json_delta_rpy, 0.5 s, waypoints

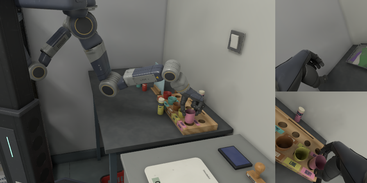R 170 -662 949, -5 -3 -100, 51 -86 0, 38, tips 15 19 124, 24 72 125, 6 72 125, -10 42 56, -22 42 51. L 567 -43 1111, 41 -21 -89, -91 -3 -41, 28, tips 15 -25 125, 21 -68 126, 4 -68 125, -12 -69 121, -27 -71 109. Base. Camera -696 -636 1451, 87 22 -44, 26 -97 3

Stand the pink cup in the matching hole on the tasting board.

{"right": {"position": {"x": 1.6, "y": -1.1, "z": -9.6}, "rotation": {"roll": -0.1, "pitch": 0.0, "yaw": 0.0}, "grip": 0.24, "thumb": {"thumb_x": 1.0, "thumb_y": 9.9, "thumb_z": -1.6}, "index": {"index_x": -1.3, "index_y": -5.3, "index_z": -0.8}, "middle": {"middle_x": -0.1, "middle_y": -4.5, "middle_z": -1.1}, "ring": {"ring_x": -0.1, "ring_y": 0.2, "ring_z": -0.4}, "little": {"little_x": 0.7, "little_y": -0.9, "little_z": 0.8}}, "left": {"position": {"x": -0.1, "y": -0.2, "z": 0.1}, "thumb": {"thumb_x": -0.5, "thumb_y": 0.5, "thumb_z": -0.1}, "index": {"index_x": 0.1, "index_y": -0.3, "index_z": 0.3}, "middle": {"middle_x": 0.0, "middle_y": -0.1, "middle_z": 0.0}, "ring": {"ring_x": 0.0, "ring_y": -0.3, "ring_z": -0.1}, "little": {"little_x": 0.2, "little_y": 0.1, "little_z": -0.2}}, "base": {"forward": -0.2, "left": -0.1, "turn_left": 0.0}}
